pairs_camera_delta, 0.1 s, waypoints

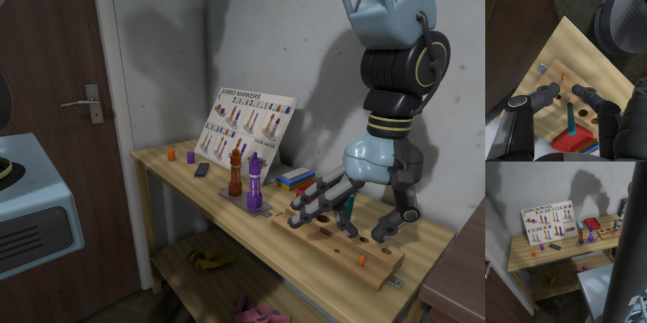R 220 120 475, -2 93 37, -97 -10 21, 21, tips 0 -23 176, 30 124 157, 0 21 178, -30 125 157. Camera 1179, 1 -93 -36

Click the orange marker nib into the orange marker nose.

position x=+2 y=+21 z=+4 rotation rx=-0.3 ry=+0.5 rz=-0.3 grip=-1 thumb thumb_x=+0 thumb_y=+0 thumb_z=+0 index index_x=+0 index_y=-1 index_z=+0 middle middle_x=+0 middle_y=-1 middle_z=+0 ring ring_x=+0 ring_y=+1 ring_z=-1
